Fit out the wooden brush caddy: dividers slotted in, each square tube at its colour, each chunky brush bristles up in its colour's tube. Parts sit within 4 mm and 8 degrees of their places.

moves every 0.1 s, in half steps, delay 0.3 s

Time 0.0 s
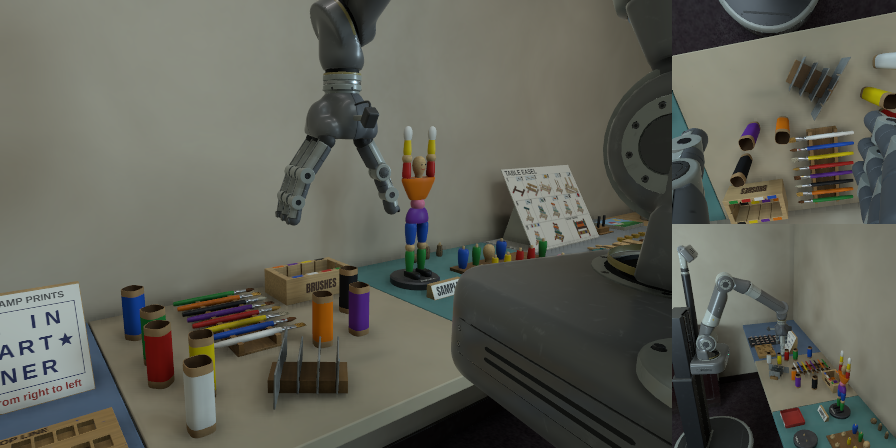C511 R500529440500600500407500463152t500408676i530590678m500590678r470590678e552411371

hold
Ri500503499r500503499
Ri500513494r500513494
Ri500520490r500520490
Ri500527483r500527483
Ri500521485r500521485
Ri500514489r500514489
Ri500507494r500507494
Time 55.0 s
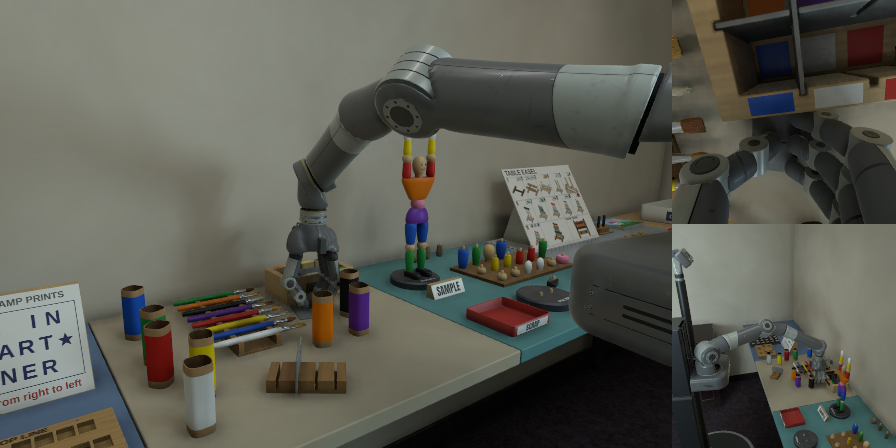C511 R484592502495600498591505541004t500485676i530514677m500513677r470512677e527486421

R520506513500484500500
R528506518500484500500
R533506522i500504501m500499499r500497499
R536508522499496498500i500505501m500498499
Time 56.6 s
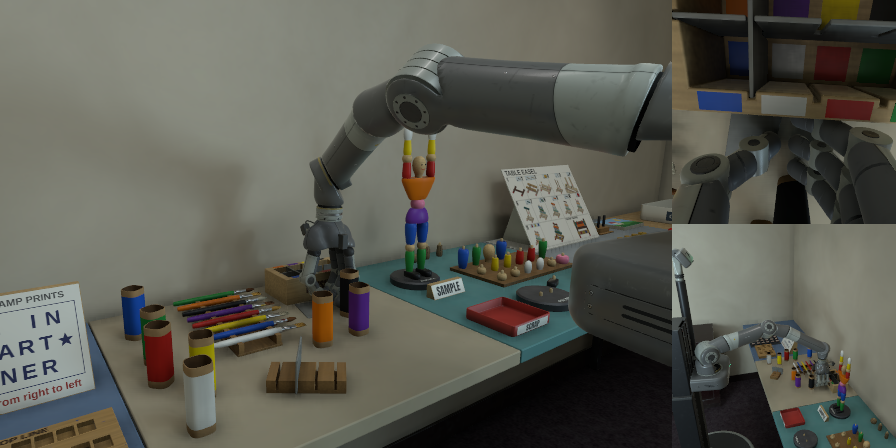C511 R493591509497600498582504557007t500484676i530515678m500515678r470515678e532485426

R494430499499506498500
R484434494500512500500
R474436486500518500500
R470446483499518498500
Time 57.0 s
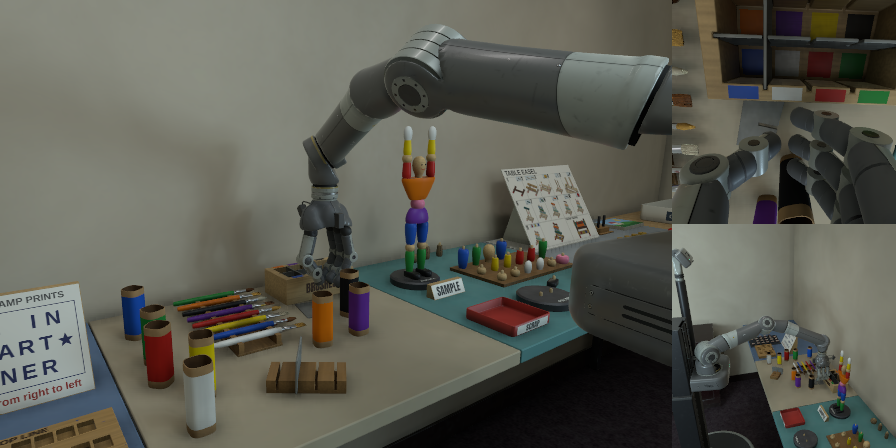C511 R492578509500600500583500555007t500485676i530515678m500515678r470515678e531479423

R471458488500518500500
R480476491500512500500
hold
hold
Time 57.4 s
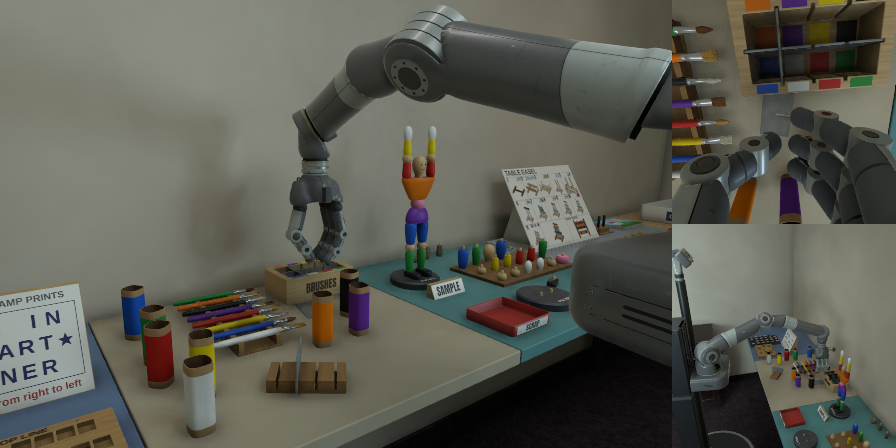C511 R487566506500600500589500546006t500485676i530515678m500515678r470515678e530474420

hold
hold
Rt500495502i500507502m500505502r500507503
Rt500478507i500537507m500524506r500529507
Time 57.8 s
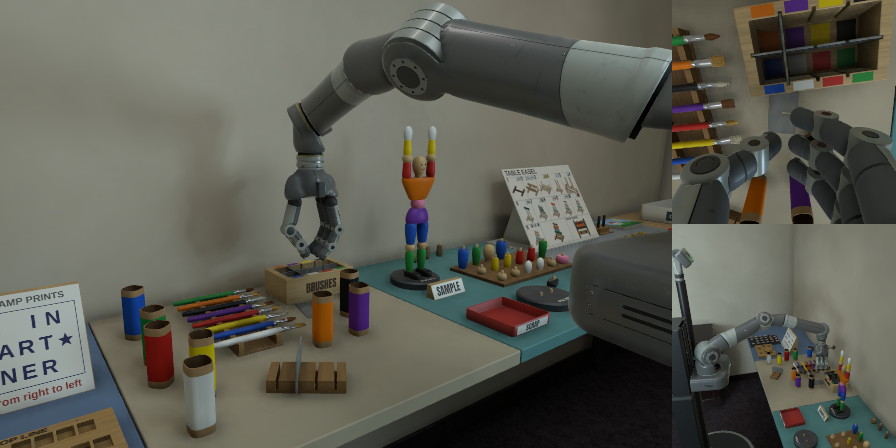C511 R485563505500600500591500541006t500485676i530515678m500515678r470515678e529473419

Rt500451508i500569501m500542506r500577498
Rt500440502i500589483m500559500r500584487
Rt500447495i500565479m500551495r500573474
Rt500463491i500535483m500535493
Rt500479493i500516489m500516495r500520485
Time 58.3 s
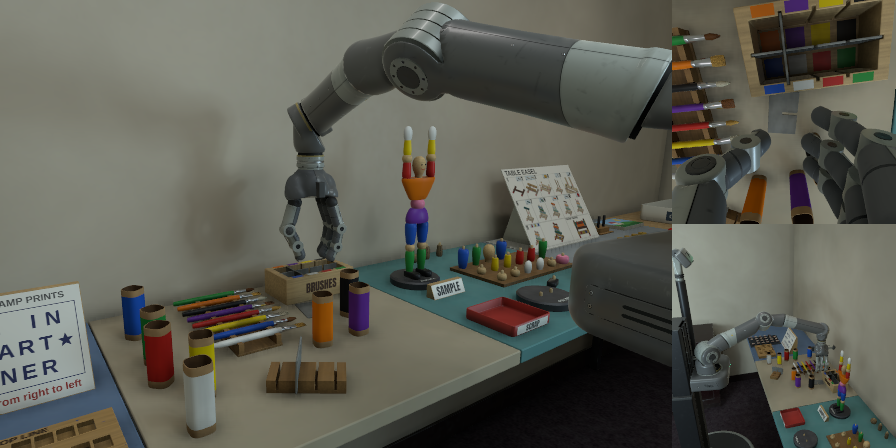C511 R485563505500600500591500541048t500465683i530550686m500537684r470548686e529473419

Rt500491497i500512490r500509493
Rt500494498m500501499
R500502500t500506499m500492500
R500506500t500510499m500488500
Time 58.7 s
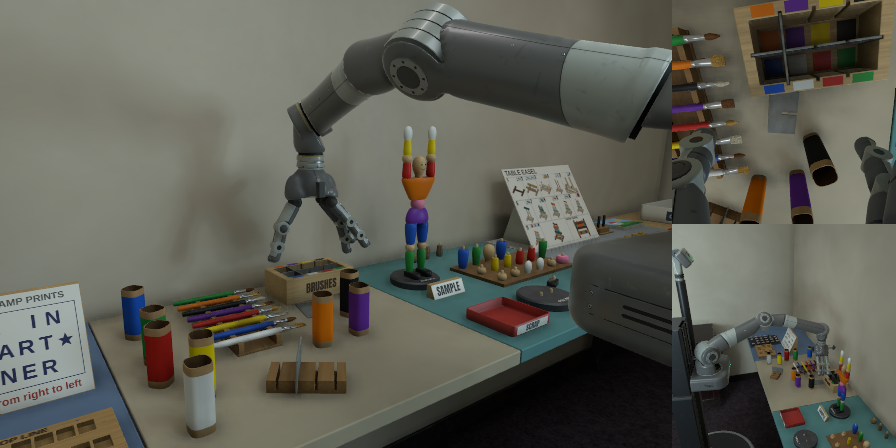C511 R485563505500600500591500541152t500413678i530617664m500588679r470620661e529473419

R500510500t500510499m500489500
R501510502t500508499m500490500
R501510502t500507499m500489499
R500510500t500507500m500489500
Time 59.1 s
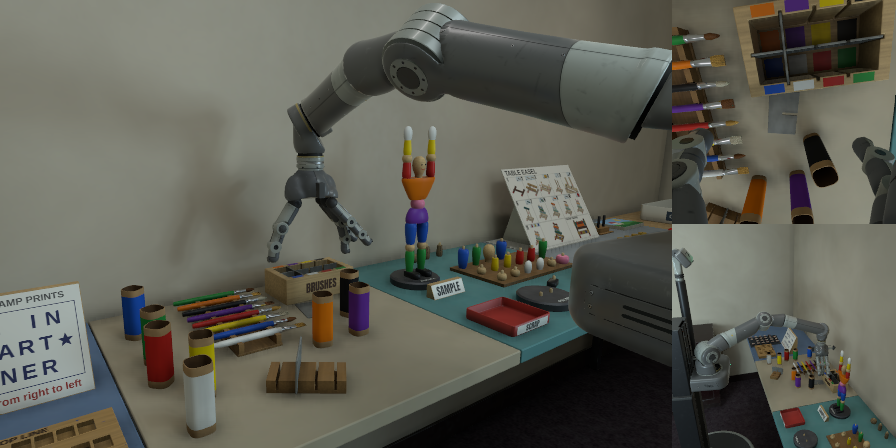C511 R485564505500600500591500541143t500415677i530621661m500582679r470625657e529474419

R500510500t500507500m500489500
R500510500t500507500m500488500
R500508500t500508500m500489500
R500508500t500508500m500488500
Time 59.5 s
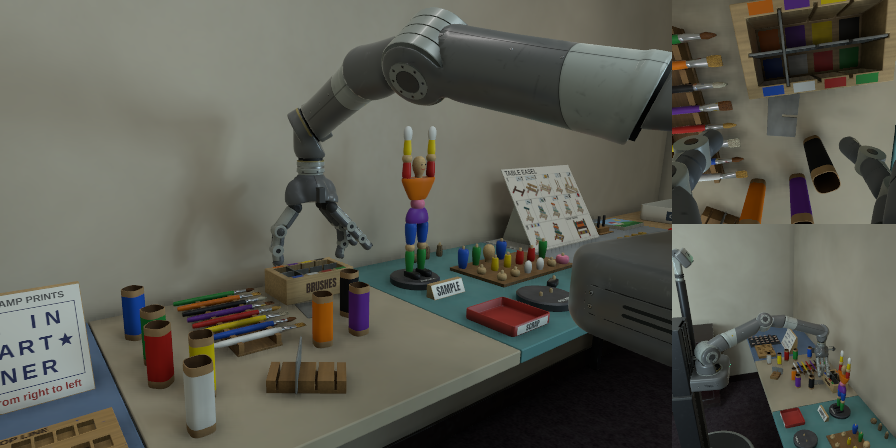C511 R485566505500600500591500541120t500425676i530621661m500568678r470625657e529475420

R500510500t500509499m500488498
R500512500t500509500m500488494
R500510500t500509500m500488488
R500510500t500510500m500491488
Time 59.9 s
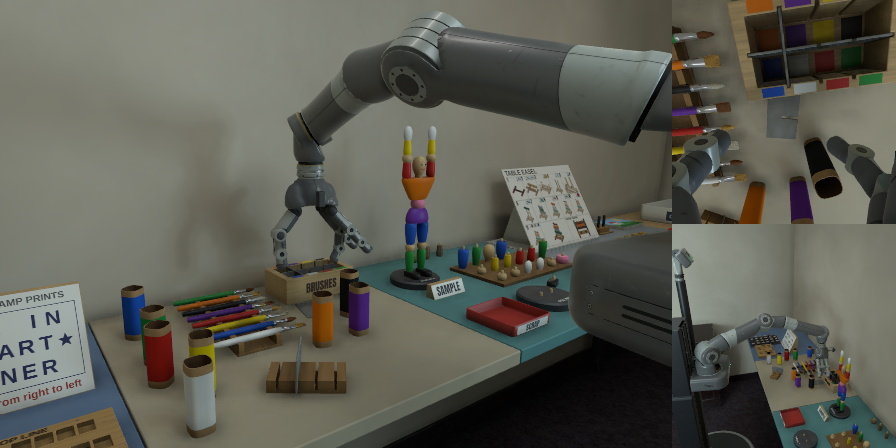C511 R485568505500600500591500541098t500433676i530621661m500554678r470625657e529476420

R500510500t500510500m500496493
R500510500t500509498m500497494
R500510500t500511491
R500510500t500512486
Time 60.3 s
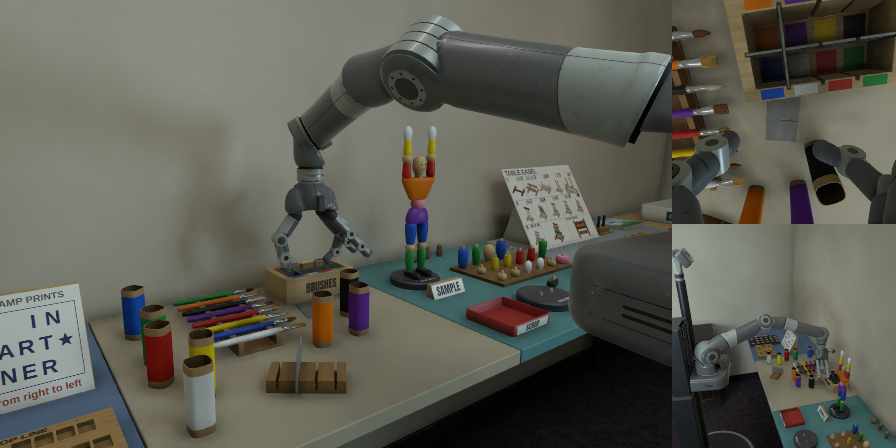C511 R485571505500600500591500541072t500443676i530621661m500538667r470625657e529477420

R500508500t500511487
R500508500t500506499i500503497m500496499r500499501
R500510500t500498502i500504496m500501500r500499500
R500512500t500500497m500501500r500500499
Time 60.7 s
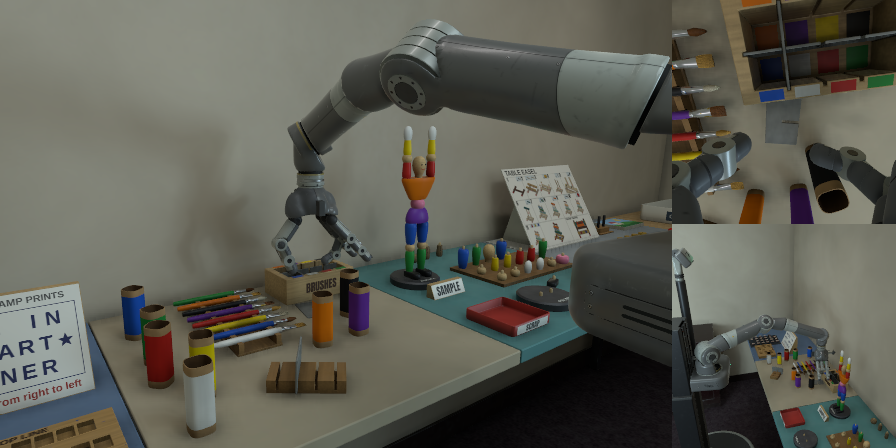C511 R485573505500600500591500541055t500457669i530621661m500535661r470625657e529478421

R500510500r500501499
R500510500
R500510500
R500510500t500500499
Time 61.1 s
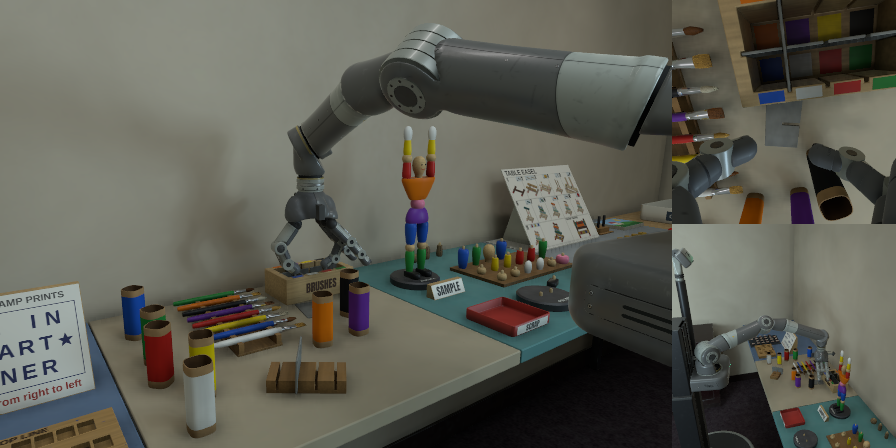C511 R485576505500600500591500541049t500462664i530620661m500534661r470623658e529480421

R500508500
R500508500
R500510500
R500510500
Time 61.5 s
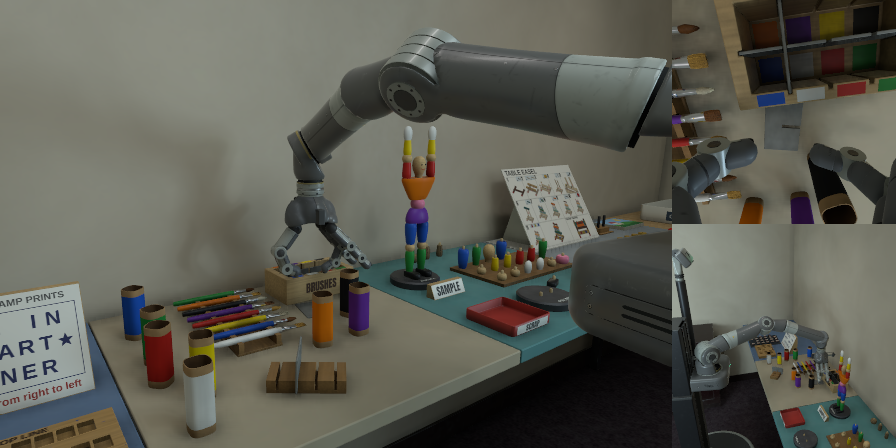C511 R485578505500600500591500541049t500463660i530620661m500535661r470625657e528481421

R500510500
R501510502
R501508502
R500504500
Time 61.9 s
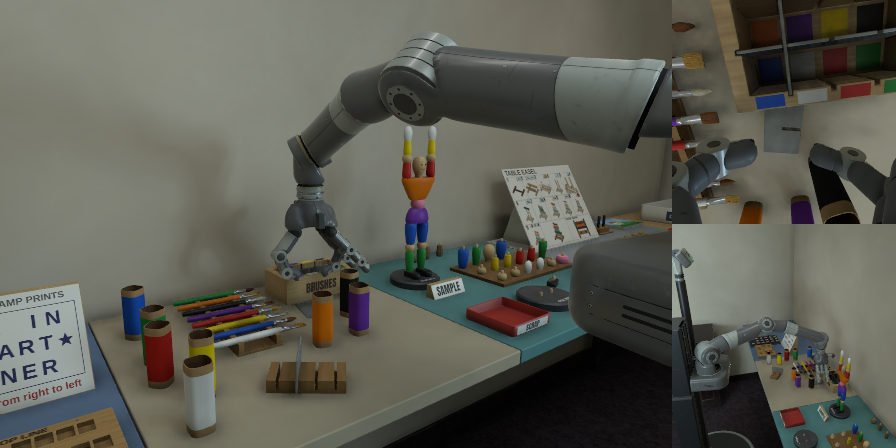C511 R485580505500600500591500541049t500463659i530620661m500535661r470625657e528482422

hold
hold
R500502500
R500516500
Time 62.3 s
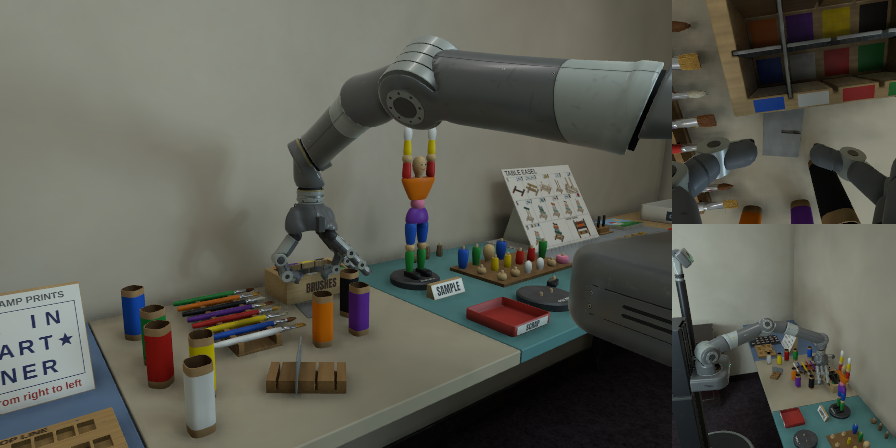C511 R485582506500600500591500541049t500463659i530620661m500535661r470625657e528483422

R500530500
R500540500498500501500
R500542500e498532504
R501540502
R500534500
